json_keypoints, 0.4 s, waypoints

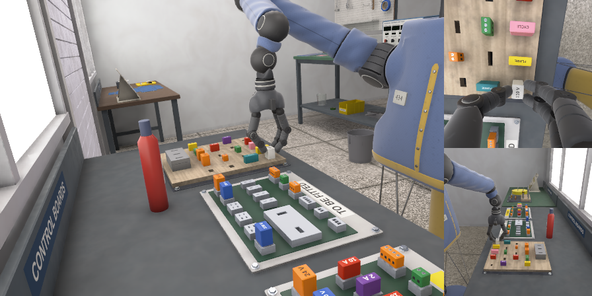R 562 -134 998, 0 0 -100, -100 -6 0, 19, tips 0 -21 177, 15 20 178, -15 20 178. Base. Camera 932 838 1330, -21 -93 -30, -96 25 -11
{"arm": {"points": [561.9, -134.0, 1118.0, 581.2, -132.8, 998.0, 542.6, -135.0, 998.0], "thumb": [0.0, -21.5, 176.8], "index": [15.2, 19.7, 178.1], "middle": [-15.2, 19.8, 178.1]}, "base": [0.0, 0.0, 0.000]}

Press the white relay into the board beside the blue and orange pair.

{"arm": {"points": [561.9, -134.5, 1123.4, 572.8, -133.8, 1003.4, 550.9, -135.1, 1003.4], "thumb": [0.0, 5.5, 163.7], "index": [15.2, -2.6, 168.8], "middle": [-15.2, -1.5, 168.8]}}
